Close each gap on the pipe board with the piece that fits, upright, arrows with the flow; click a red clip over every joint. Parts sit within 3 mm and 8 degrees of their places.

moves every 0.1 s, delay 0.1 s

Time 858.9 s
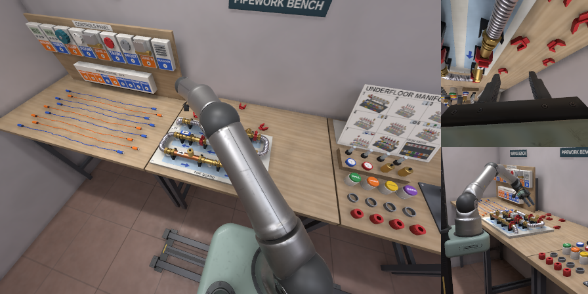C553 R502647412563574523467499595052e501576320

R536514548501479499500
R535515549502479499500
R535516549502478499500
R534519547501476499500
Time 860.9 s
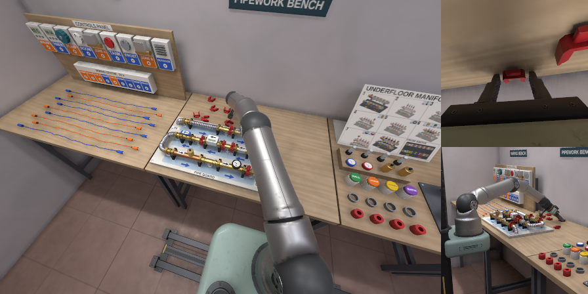C553 R535677456532571563411500546052e527599337

R500500499500500500460
R500500499500500500460
R500500500500500500460
R500500501500500500490
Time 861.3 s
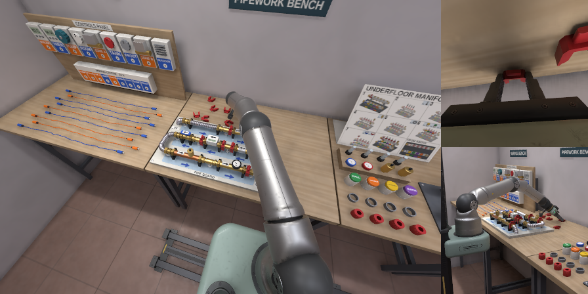C553 R535677455532571563411500546039e527599337

R500500500500500500490
R500500500500500500490
R500500500
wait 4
R500492500
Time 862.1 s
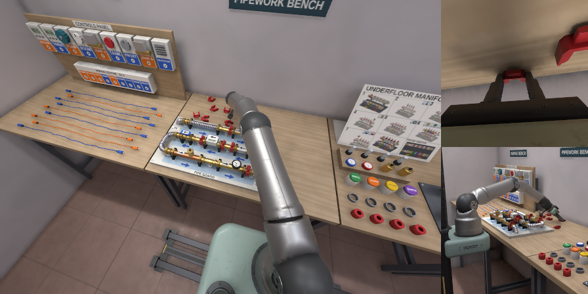C553 R535677456532571563411500546039e527599337

R499482499
R498474496499501502500
R496470492498504506500
R492469484494510514500
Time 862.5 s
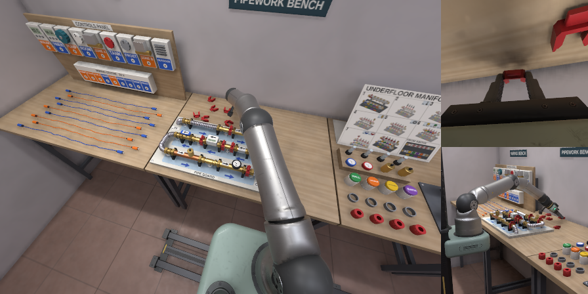C553 R534670455532571562411499546039e528593335

R487470476490515522500
R483475470488517526500e524473493
R481479467488518527500e524474492
R480483465488518526500e522475490
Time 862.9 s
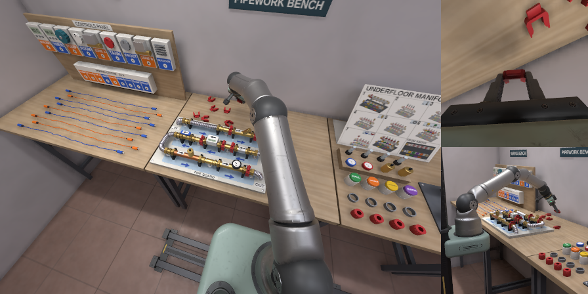C553 R529657445520586547425482564039e535580332

R478486463488517526500
R477489460488518527500
R477492459488518527500
R477495459488518526500
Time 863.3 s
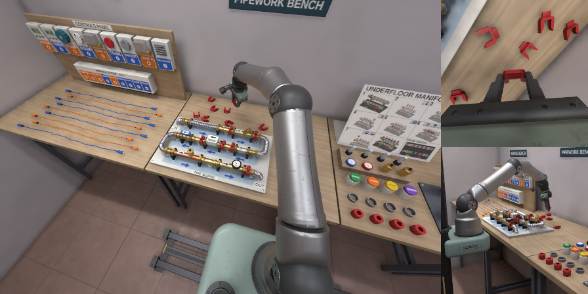C553 R520651429494595530456471585039e544568327

R477497460489518526500
R478500462489518527500
R480503464488517527500
R482506467488517527500
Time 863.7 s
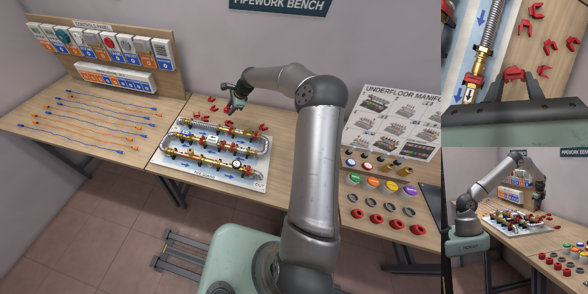C553 R510649411463591520492476597039e556559321

R483508470489517526500
R488508478491515521500
R492507486493511516500
R496504493496506509500e520511500
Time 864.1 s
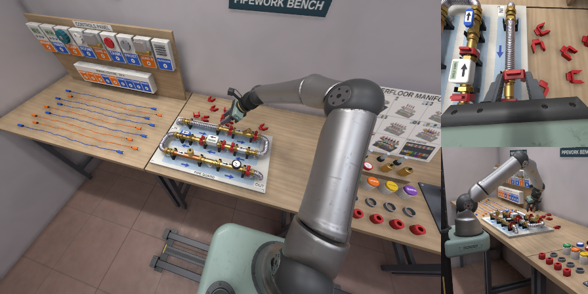C553 R502652398437575519523494597039e571560317

hold
hold
hold
R501514500
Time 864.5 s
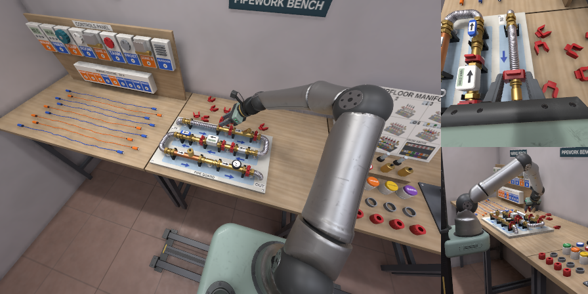C553 R501653397432570520528500596039e576563317

R501525500
R500525501
R499518500
R500514500
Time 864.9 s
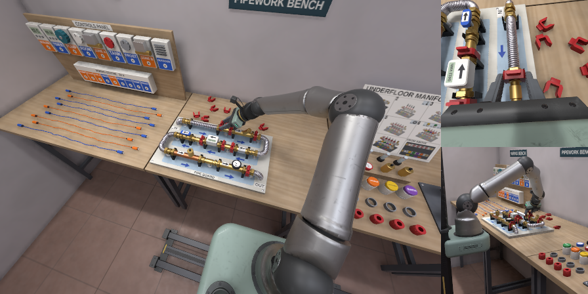C553 R502661397432570520528500596039e577568320

R501512500
R500511500
R500514500
R500515500499500499500
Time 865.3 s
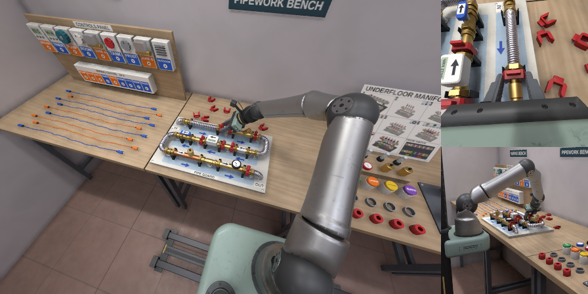C553 R501665397431570521528499596039e578571322

R500513501
R500508501
R500503501
R500501501
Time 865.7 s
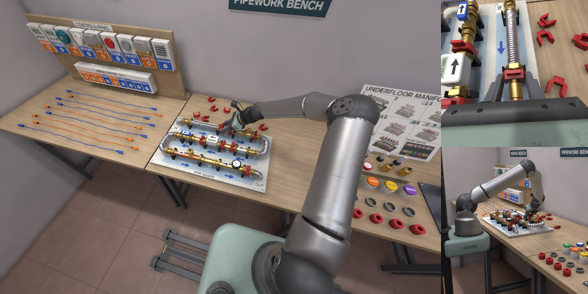C553 R502665397431569520528500596039e579571322

hold
hold
R500501501500500499510
R500501501500500499509
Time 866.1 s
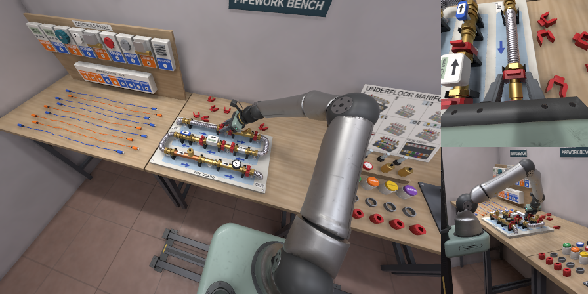C553 R502665397431570520528500596039e578571321

hold
hold
R500500500
hold
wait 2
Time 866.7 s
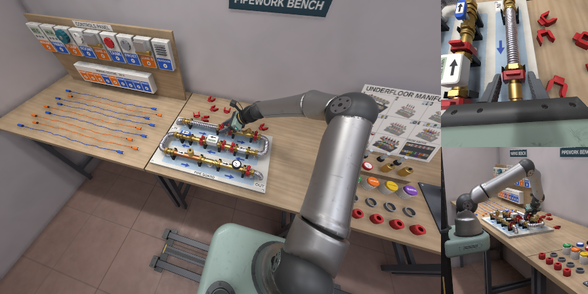C553 R502665397432570520528500596048e577570321

R500492500
R500484500
R499475501500501500500
R497471504499503499520
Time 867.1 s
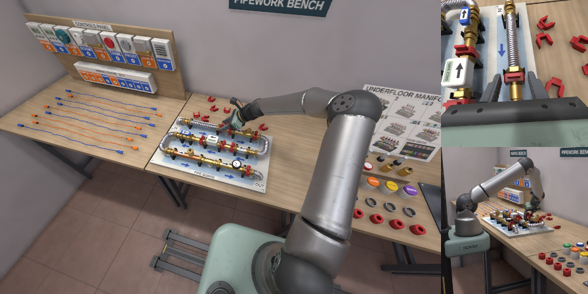C553 R502660397432571520528500596048e577568320

R490476512496510495500
R482486522493519492500
R475496529493523491500
R474504533493523491500
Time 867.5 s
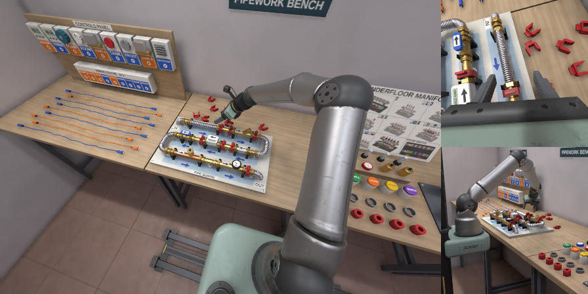C553 R496651404443578527547504588068e564558318

R474512534493522491500
R473516533493522491500
R475519531493522491500
R477520528494521491500
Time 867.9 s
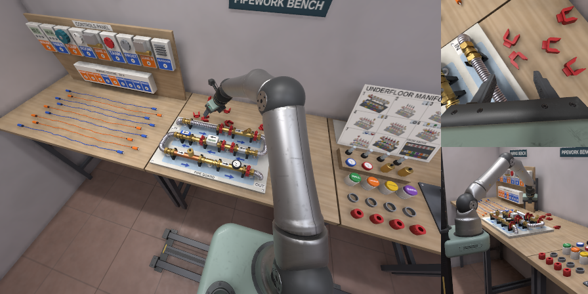C553 R484656418464587533574505567068e533561322

R483517521495518492500
R488512514496514494500
R495507507498508496500
hold
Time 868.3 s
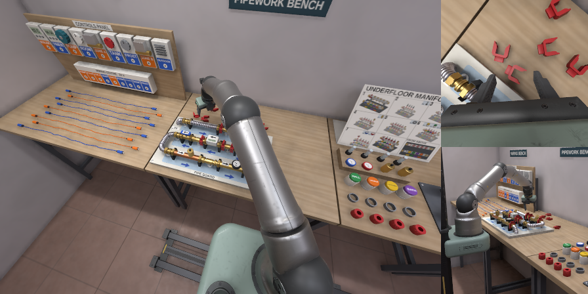C553 R478662427482593533588501547068e513576325

hold
hold
R499514502
R498526504
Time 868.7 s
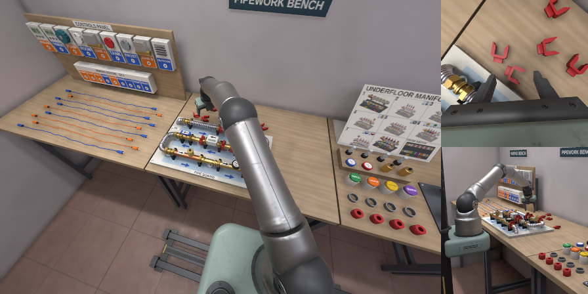C553 R478663427483593533589500546068e511577325

R497530505
R498525504
R499519503
R499514503
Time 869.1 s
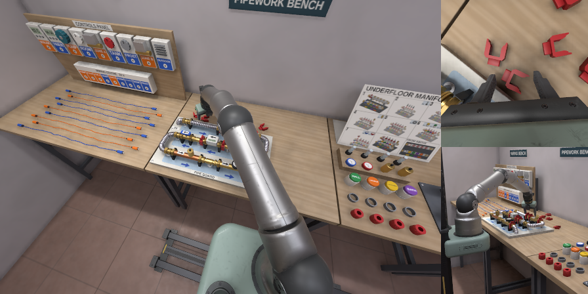C553 R477676429483593533589500546068e510586328

R499506502
R500502500
hold
R500500500500500501483
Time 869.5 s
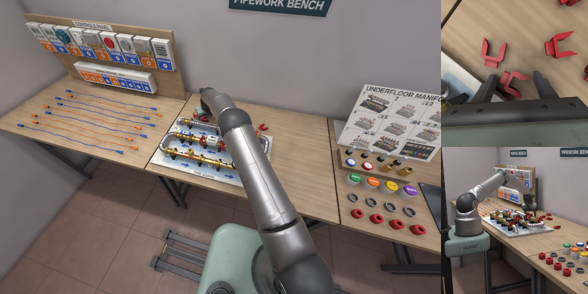C553 R476678429483593533589500546068e510589329

hold
hold
hold
R500500500500500500493
R500500500500500500504
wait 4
R501491500500500500490
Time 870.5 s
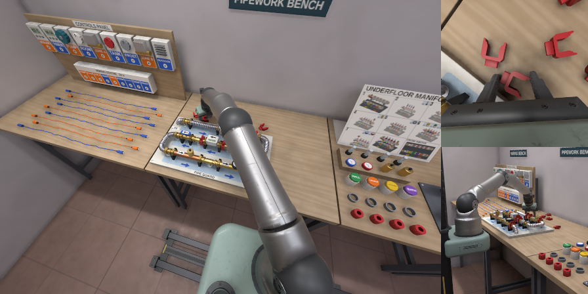C553 R476678429482593533589501546055e510589329

R503481500e505487497
R513473499500498500500e512479497
R525471499500496500500e520474497
R540476499499494500500
